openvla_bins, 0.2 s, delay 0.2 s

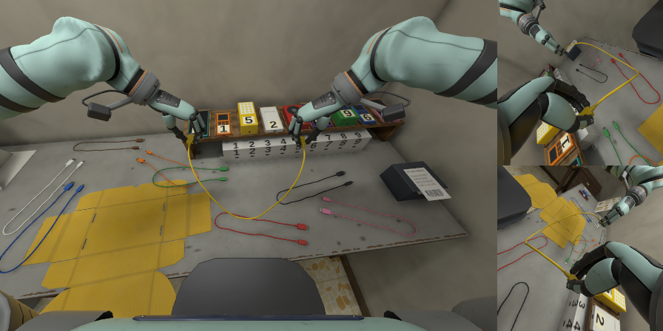R 128 -60 393, 0 59 81, -100 -2 1, 8, tips 13 27 105, 20 48 106, 6 47 105. L -139 -66 396, 0 59 81, -100 6 -4, 11, tips 13 -26 104, 21 -50 105, 6 -50 105. Base. Head 0 48. Camera 538, 0 -59 -81

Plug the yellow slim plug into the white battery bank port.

128 128 128 128 128 128 0 128 128 128 128 128 128 128 128 128 128 128 128 128 128 128 1 128 128 128 128 128 128 128 128 128 128 128 128 128 128
